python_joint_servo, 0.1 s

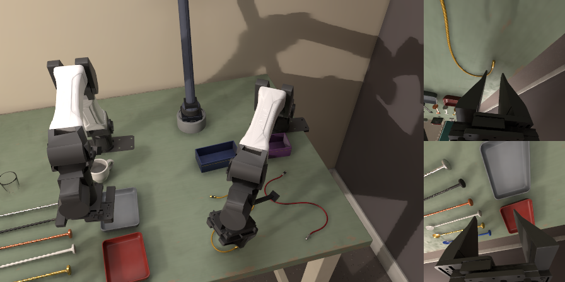R joints 1 25 75 80 92 3, 400 -294 117, 1 -3 -100, 4 100 -3, 75. L joints 29 50 51 64 81 -40, 503 60 39, 14 -25 -96, 93 36 5, 29. Camera 1028 -99 924, -71 12 -70, 16 99 0
right.servo_j([0.023, 0.429, 1.314, 1.389, 1.597, 0.059])
right.gripper.move(0.075)
left.servo_j([0.499, 0.875, 0.890, 1.123, 1.416, -0.692])
left.gripper.move(0.029)

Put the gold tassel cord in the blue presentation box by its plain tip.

left.servo_j([0.499, 0.875, 0.890, 1.120, 1.416, -0.694])
left.gripper.move(0.022)
